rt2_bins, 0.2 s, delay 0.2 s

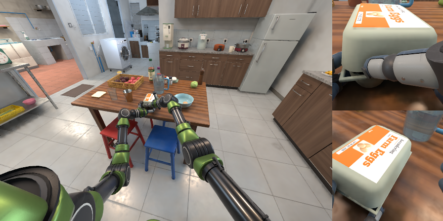R 821 283 69, 78 44 -44, 57 -79 22, 126, tips 0 -76 145, 12 74 147, -12 74 147. L 804 335 18, 96 -6 -27, -8 -99 -8, 89, tips 0 53 145, 12 -58 146, -12 -50 147. Head 13 38. Camera 119 22 555, 77 18 -61, 23 -97 0

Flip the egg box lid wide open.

0 129 116 142 128 128 128 0 128 128 128 128 128 128 128 128 128 128 128 128 128 128 128 104 128 128 128 128 128 128 128 128 128 128 128
